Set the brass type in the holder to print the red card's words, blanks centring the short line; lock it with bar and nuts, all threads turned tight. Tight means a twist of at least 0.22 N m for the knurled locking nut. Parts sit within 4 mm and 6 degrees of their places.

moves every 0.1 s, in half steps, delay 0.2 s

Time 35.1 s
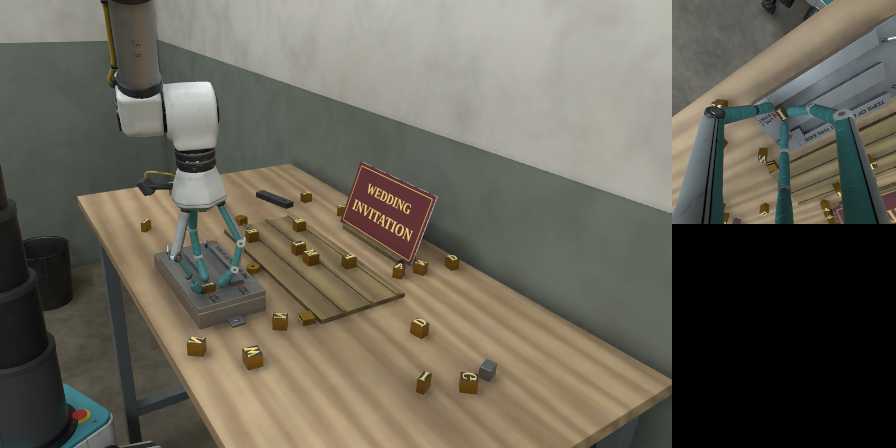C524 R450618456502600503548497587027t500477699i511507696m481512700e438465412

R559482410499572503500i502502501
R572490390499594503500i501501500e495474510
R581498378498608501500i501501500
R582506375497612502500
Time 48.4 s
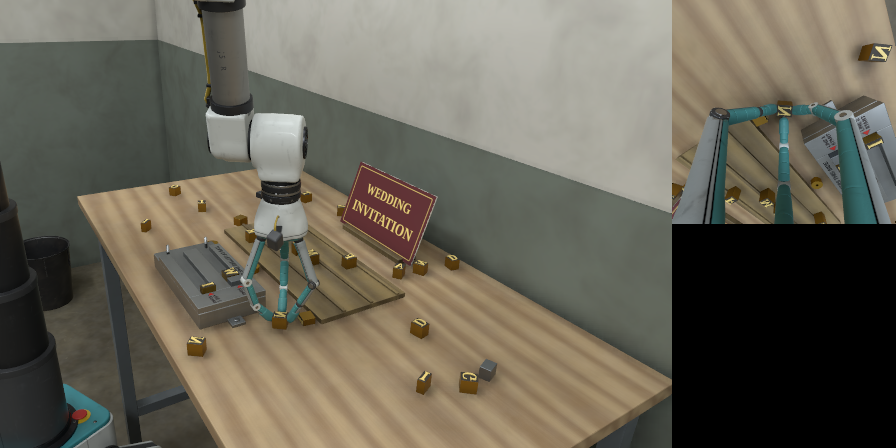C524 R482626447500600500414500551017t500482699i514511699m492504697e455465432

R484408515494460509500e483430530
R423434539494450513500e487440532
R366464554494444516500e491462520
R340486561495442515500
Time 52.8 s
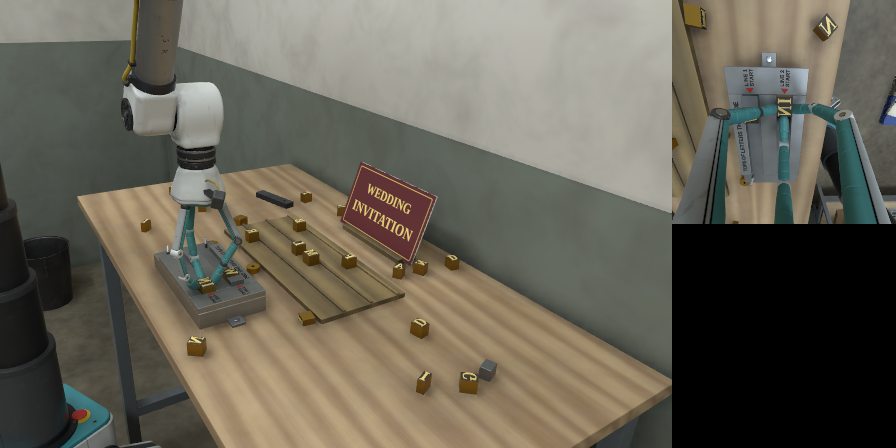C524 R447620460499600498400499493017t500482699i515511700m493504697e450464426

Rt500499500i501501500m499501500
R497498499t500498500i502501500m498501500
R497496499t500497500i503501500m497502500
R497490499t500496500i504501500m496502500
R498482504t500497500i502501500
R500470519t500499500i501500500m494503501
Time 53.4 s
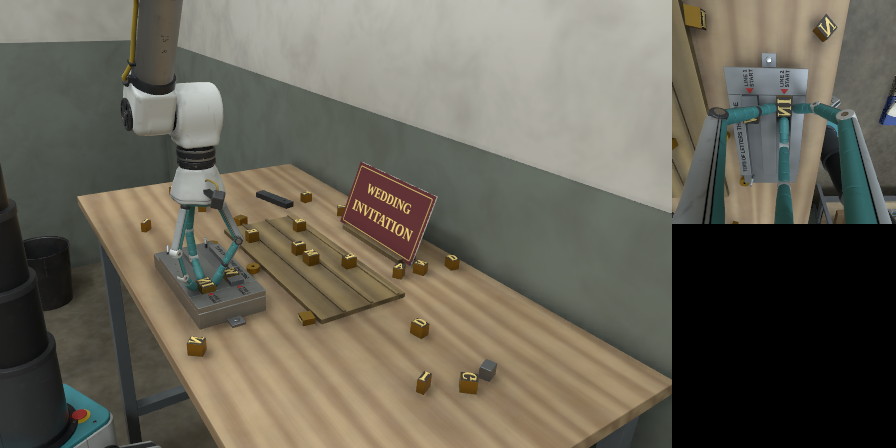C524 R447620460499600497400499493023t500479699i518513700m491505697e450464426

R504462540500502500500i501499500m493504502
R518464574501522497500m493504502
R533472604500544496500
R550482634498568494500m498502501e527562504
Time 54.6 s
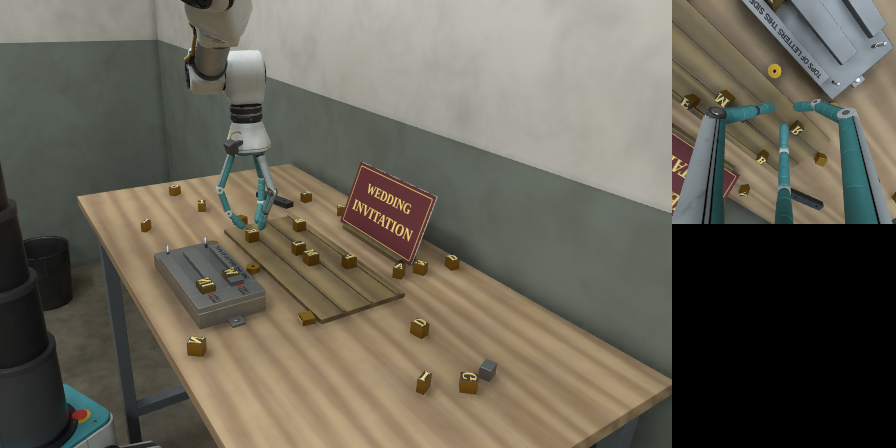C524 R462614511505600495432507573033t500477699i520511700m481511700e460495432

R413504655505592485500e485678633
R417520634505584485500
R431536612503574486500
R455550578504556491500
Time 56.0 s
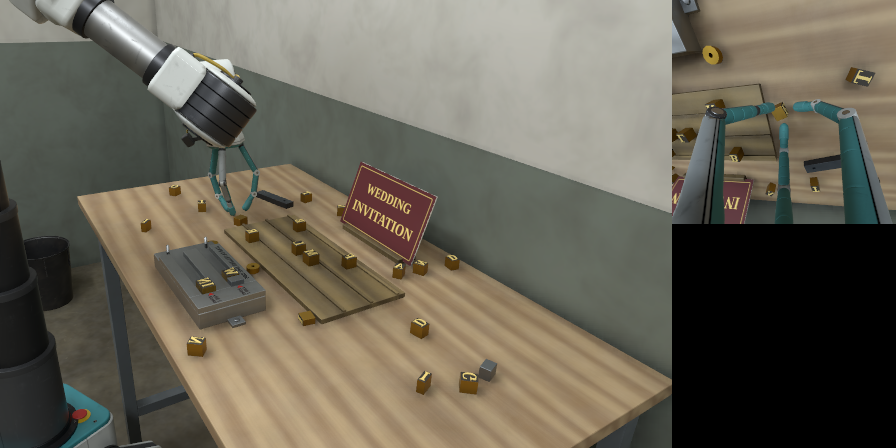C524 R446624550511599491509508599033t500477699i520511700m481511700e454548467

R498530501
R497524499
R496516500t500502500i497499500m503498500
Rt500508500i492496500m508495500
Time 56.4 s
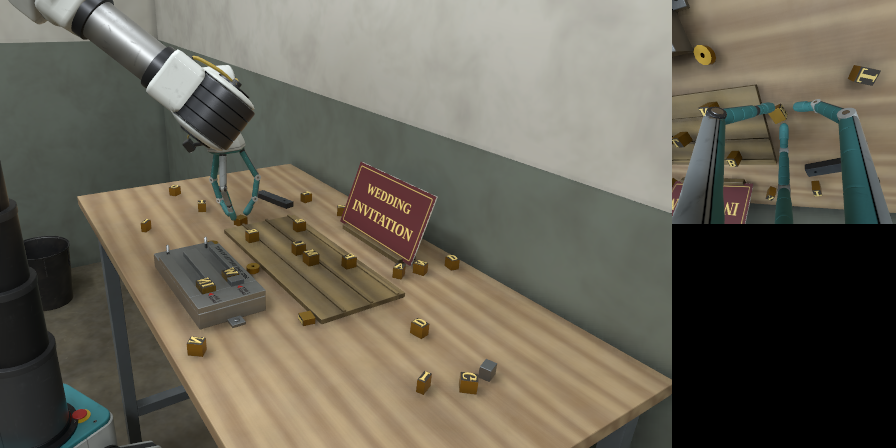C524 R446628551512599492511507599033t500477699i520511700m481511700e453549467

Rt500511500i489494500m511494500
Rt500501500i499499499m502499499
Rt500503498i497498498m506495497
Rt500506497i495497497m510492495
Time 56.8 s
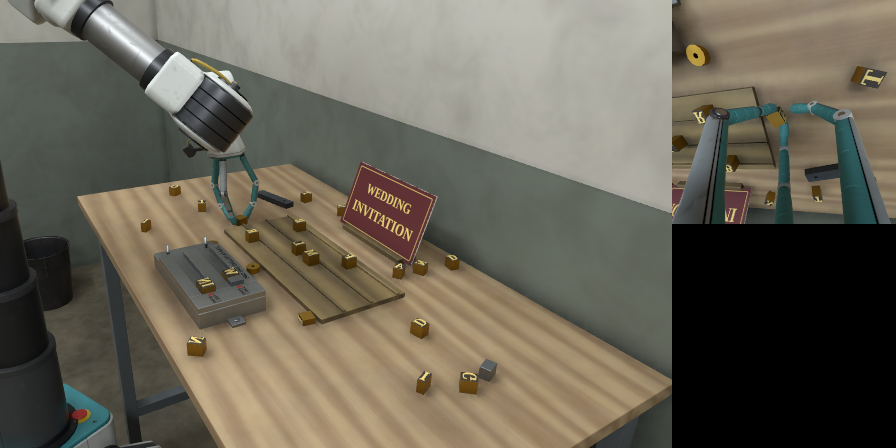C524 R446630551512599492511507599021t500482700i512507700m484511701e452550467

R497496499m509492496
R497476499t500508498i495497498m509491496
R497456499501500502500m507490497
R500448500508500509500
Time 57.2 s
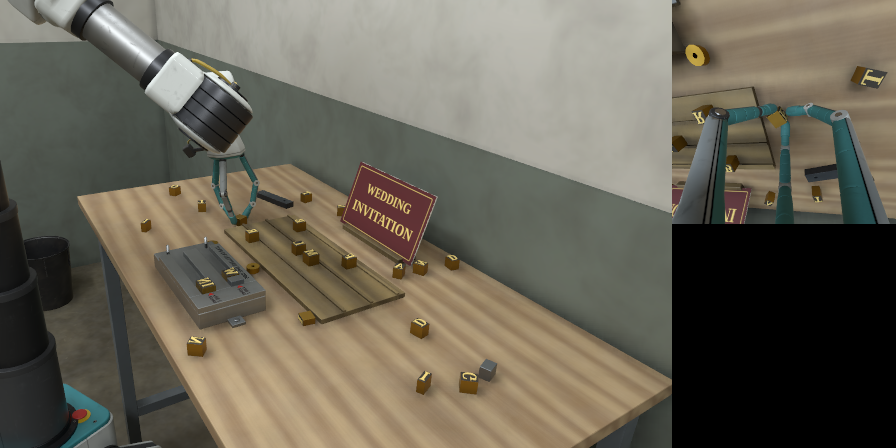C524 R446630551512599492511507599017t500481699i508504697m487511699e452550467

R502456499516500521500m506489497
R504466495524500534500
R507472496533500545500
R506476498538500552500
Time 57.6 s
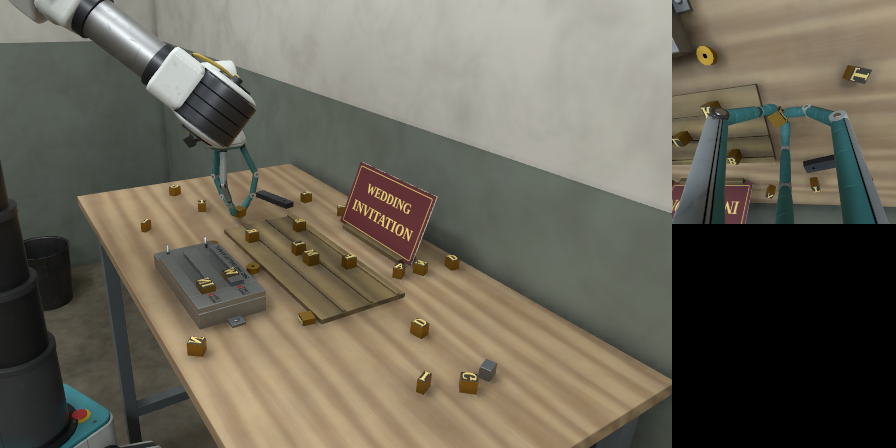C524 R446624551508600495511504599016t500482699i506503696m487511699e454547465

R507478503540500555500
R506486510543500556500
R504492514543502556500
R505502516543502556500m506488497
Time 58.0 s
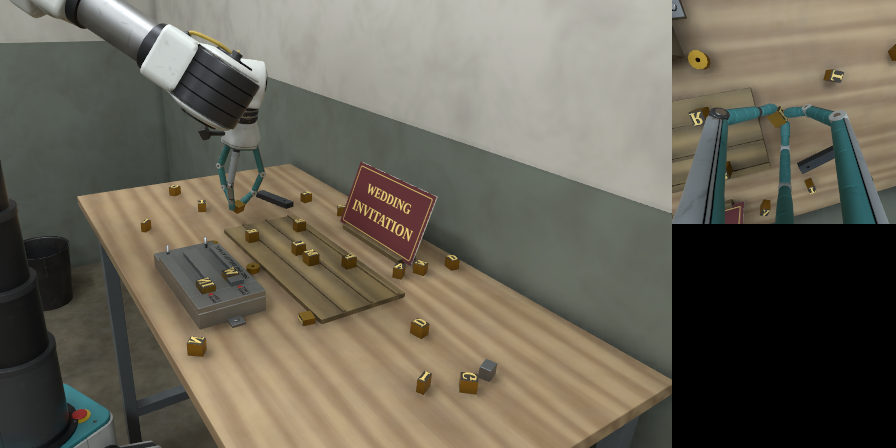C524 R445620552481597513512489599016t500481699i506503696m486510699e457536452

R504510514543502556500
R505520511543500556500
R504526507542500554500
R502528503540500552500
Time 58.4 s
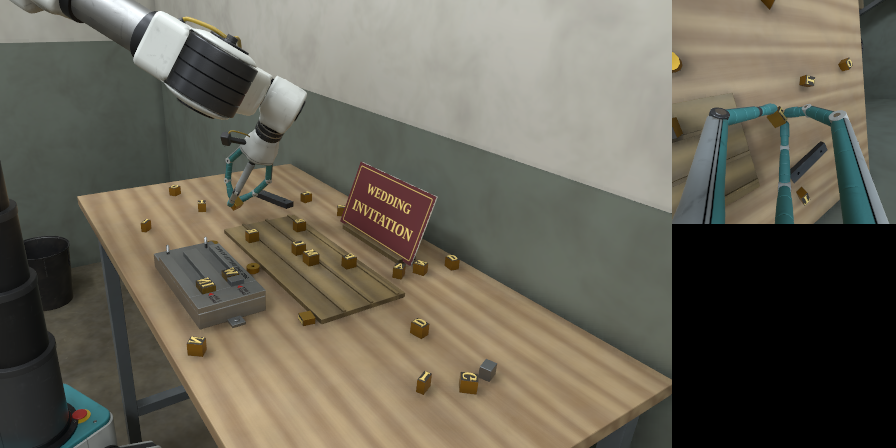C524 R444620555453582534518472594016t500481699i506503696m485510700e457532446

R501528502538500549500
R498528501530500540500
R497528499523500528500
R494524499512500516500
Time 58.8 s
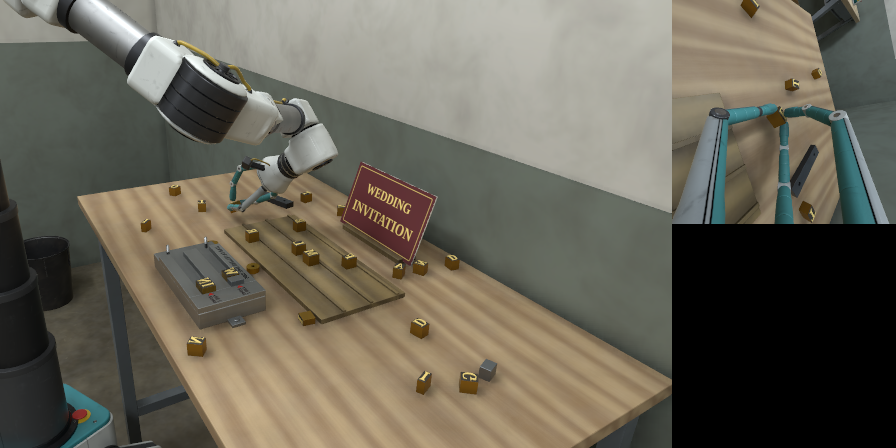C524 R444623557433556549529459586016t500481699i506503696m485509700e452542449

R494518499
hold
hold
R497498499500500500500
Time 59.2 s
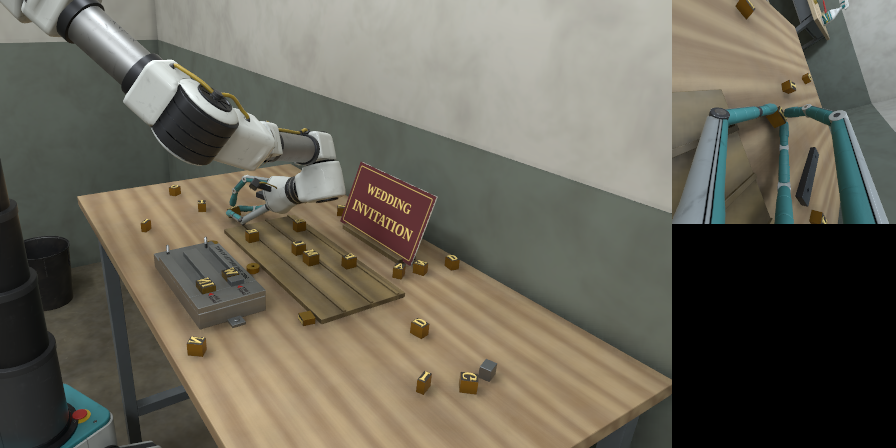C524 R444626557427541554535454582016t500481699i506503696m484509700e448551454

hold
hold
hold
R497498499t500504499m504495498
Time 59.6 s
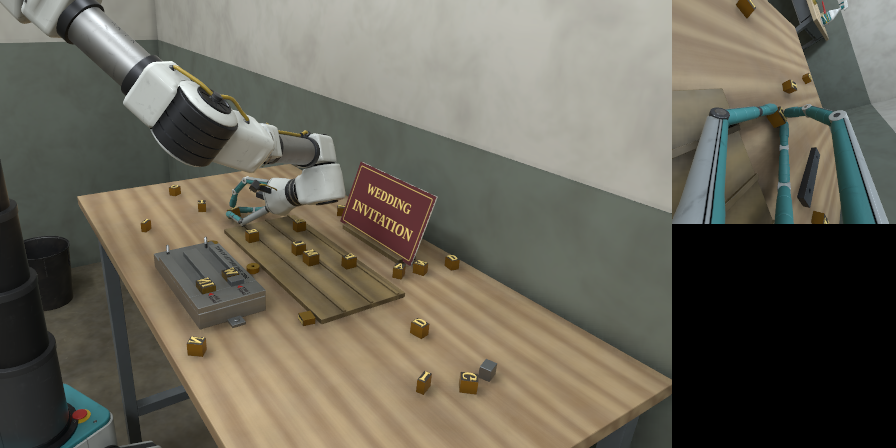C524 R444627558426541554535454582016t500481699i506503696m485509700e448551454

Rt500501500m500500501
Rt500499500i501501500m499500500
Rt500498500i502501500m499500500
Rt500497500i503502500m498500499
Rt500497499i503502500m498501499
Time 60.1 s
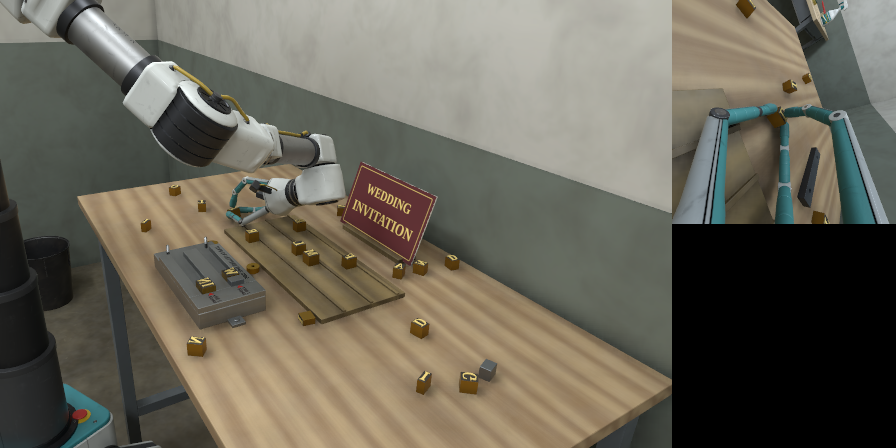C524 R444627558426541554535454582018t500481699i506503696m483511701e448551454

Rt500495500i510506502m495502500
Rt500497501i511506503m496502500
Rt500499501i510505503
Ri505503501
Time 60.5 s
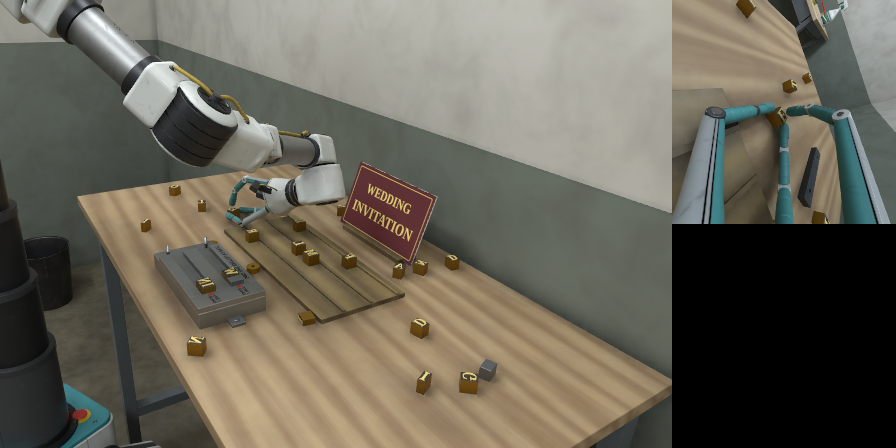C524 R444627558426541554535454582026t500476699i511506696m481512700e448551455

Ri503502501
hold
R497492499
R497486499
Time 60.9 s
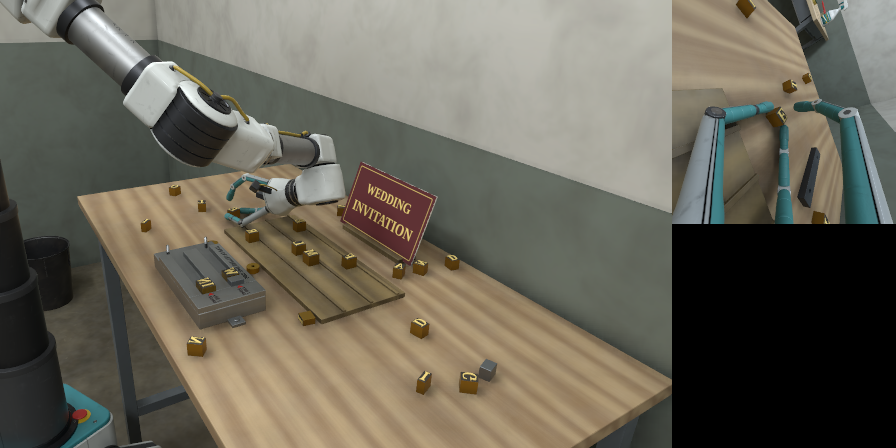C524 R444627558426541554535454582037t500475700i521512699m478513700e448551454

R497472499
R497456499
R496448500505496492500
R493450500509490477500
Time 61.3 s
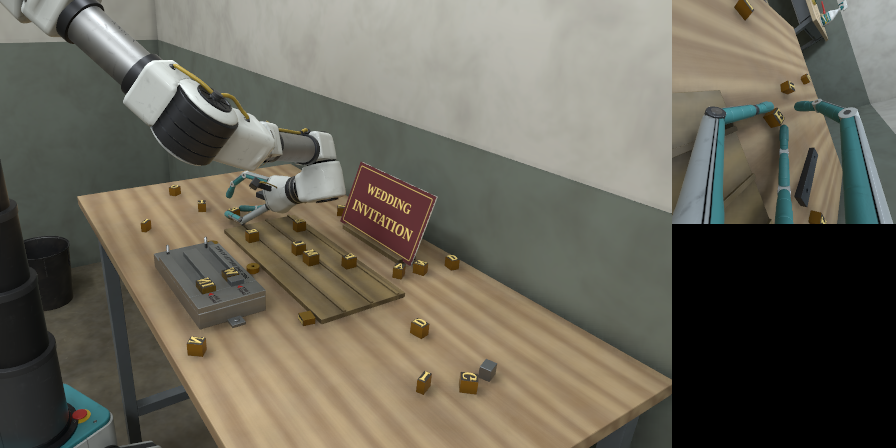C524 R444625558426541554535454582037t500475700i522512700m478513700e448551454

R493460500516480459500t500501500i499499500m502499500e520454471
R492466503524470440500
R490468504528460428500
R489470505527452423500
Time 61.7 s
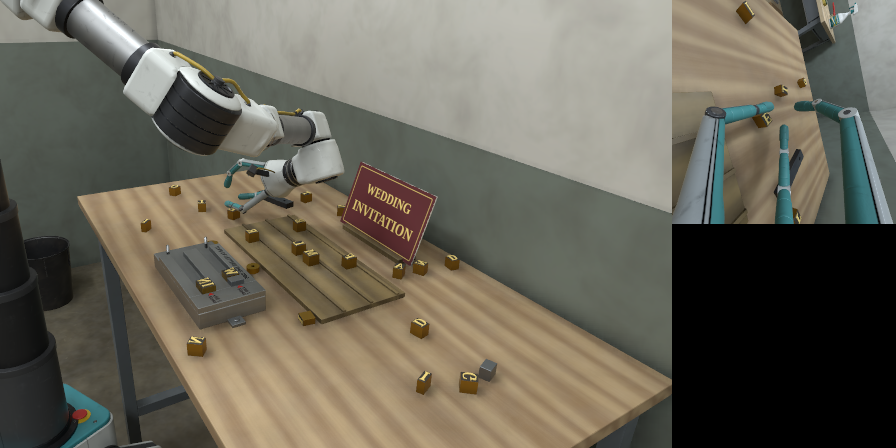C524 R444618558429548552523446581036t500476700i521512700m479512700e451545449

R487468506527446423500
R488470508524440426500
R485474510520436428500
R481482512516434428500
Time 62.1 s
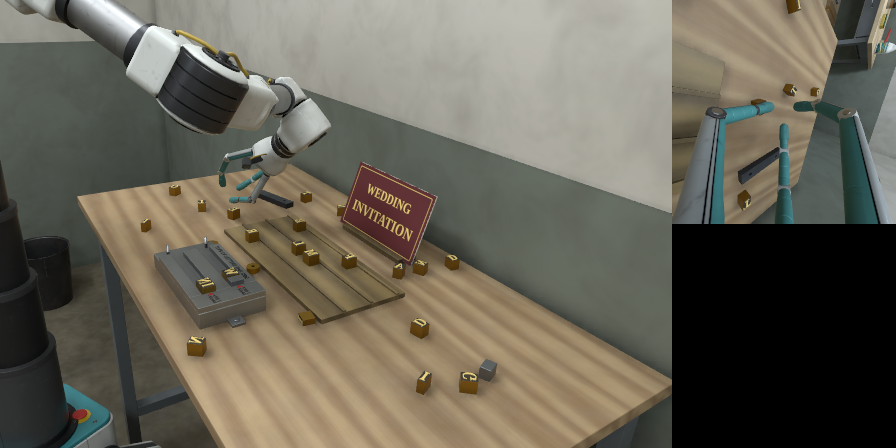C524 R443615558441568544477434572035t500476700i521512700m480512700e454537445

R481492512514430432500
R481500512510428434500
R483506511505424437500
R485510510502422440500
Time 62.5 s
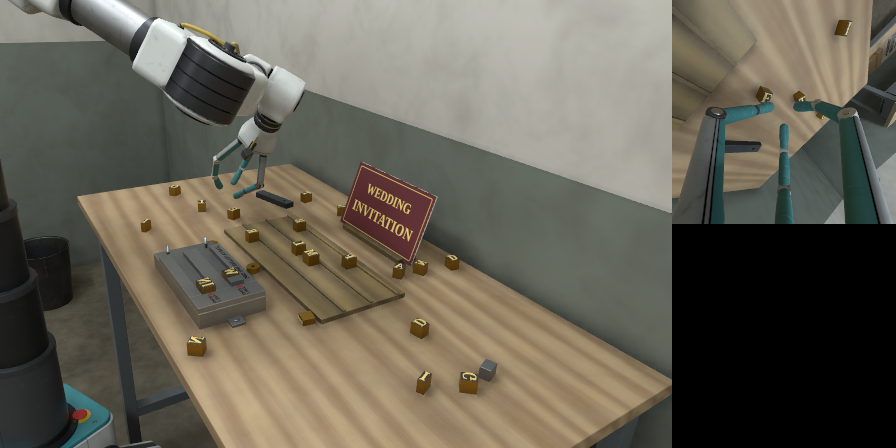C524 R442614559456584531431446548035t500476700i521512700m480512700e456534447

R486512509497420443500
R488514508495418447500
R490514506489418450500
R490514506485420455500
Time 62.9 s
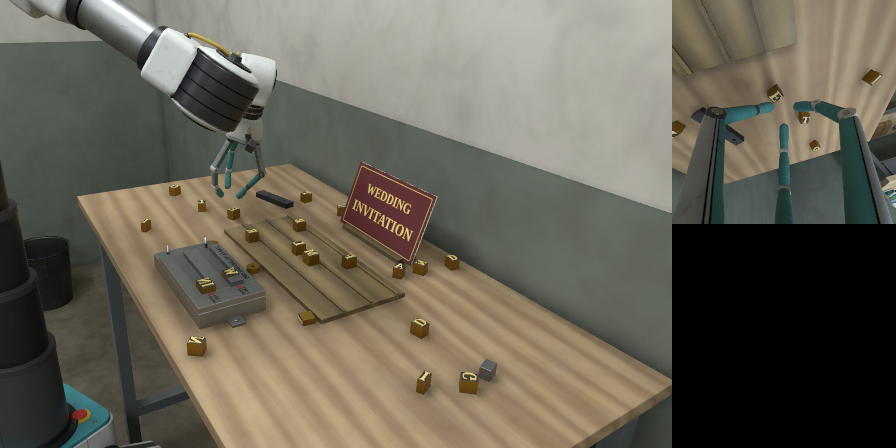C524 R441617559476596517404474511035t500476700i521512700m480512700e456538454

R490516506484430463500
R490520504486446474500
R494520502489466483500
hold
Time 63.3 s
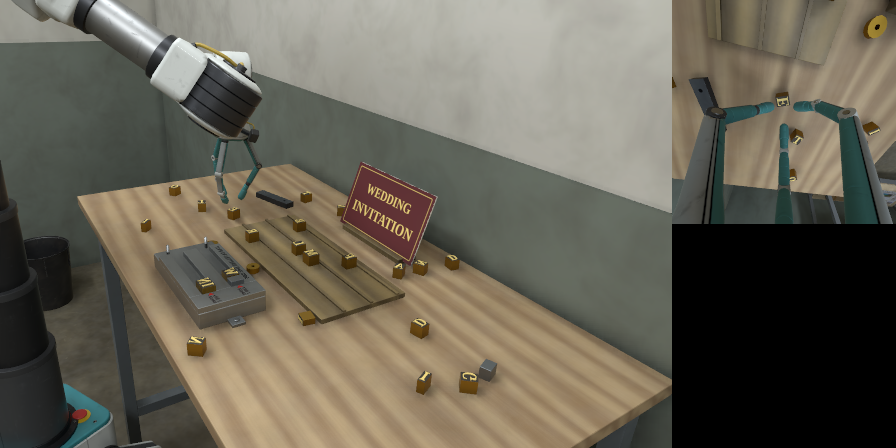C524 R442620559495600504405496470035t500476700i521512700m480512700e456543465

hold
hold
hold
R496508500502498499500
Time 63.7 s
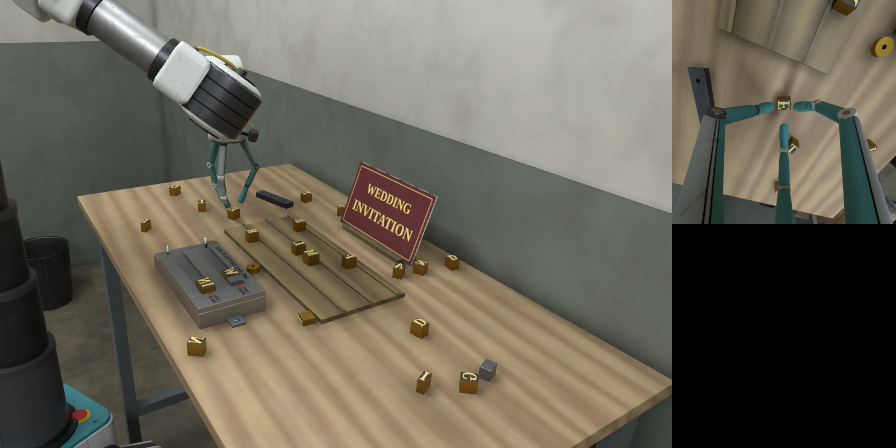C524 R442622559500600500408500460035t500476700i521512700m480512700e456545469

R496518500
R496526500
R497526499
R500522500
R499516498500500500500t500504500i497499500m503498500
